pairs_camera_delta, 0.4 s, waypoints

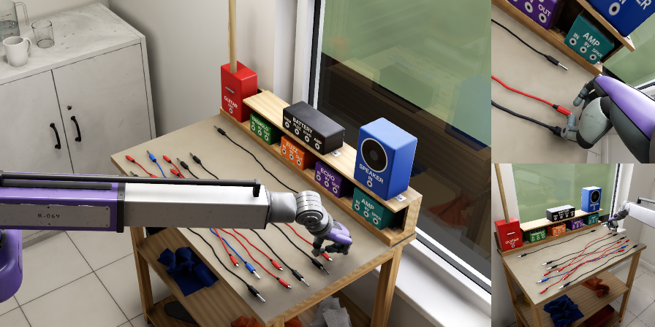R 214 235 1651, -11 80 58, 88 -20 44, 5, tips 17 30 104, 18 65 105, 6 36 87, -9 31 78, -19 32 71. Base. Camera 2053, 0 -80 -61

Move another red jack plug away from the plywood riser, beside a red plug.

position x=-3 y=+9 z=+18 rotation rx=-0.1 ry=+0.4 rz=+0.3 grip=-1 thumb thumb_x=+0 thumb_y=+0 thumb_z=+0 index index_x=+0 index_y=+0 index_z=+0 middle middle_x=+0 middle_y=+0 middle_z=+0 ring ring_x=+0 ring_y=+0 ring_z=-1 little little_x=+0 little_y=+0 little_z=+0 | base forward=+0 left=+0 turn_left=+0.0
